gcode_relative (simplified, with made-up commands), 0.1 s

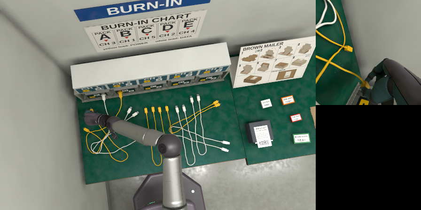R 660 344 84, 65 11 -75, -17 98 0, 4, tips 16 33 124, 16 60 125, 6 45 65, -10 42 58, -22 41 53. Base. Camera 363 34 1581, 18 -4 -98, -17 -99 0

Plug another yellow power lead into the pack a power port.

G91 G1 X10.1 Y-1.2 Z-2.8 A0.0 B-0.1 C-1.4 S0.0
M100 (thumb) 1.0 1.9 -1.0
M100 (index) 1.0 -2.1 -1.0
M100 (middle) 0.0 0.0 -1.0
